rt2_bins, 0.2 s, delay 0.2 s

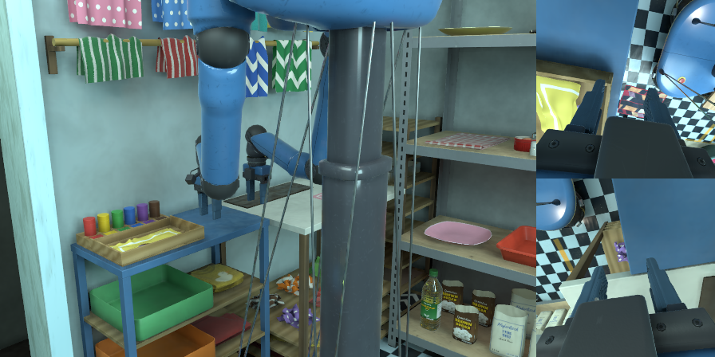R 455 -267 822, 0 0 -100, 100 -1 0, 52. L 456 -50 821, 0 0 -100, -100 0 0, 52. Base. Camera -742 963 1323, 66 -71 -24, -73 -68 -1

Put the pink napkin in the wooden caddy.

0 123 116 128 128 128 128 113 123 116 128 128 128 128 114 128 128 128
